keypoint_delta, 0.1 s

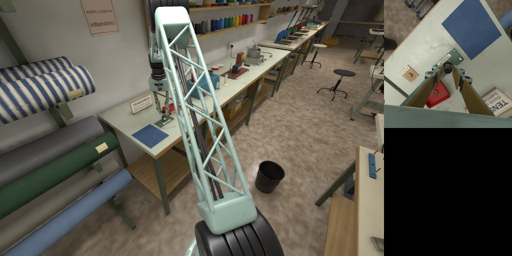R -205 626 986, 0 100 0, -100 0 -2, 34. Camera 1607, 0 62 78, 100 0 0

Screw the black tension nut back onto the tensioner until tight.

R500500501496500518504500480
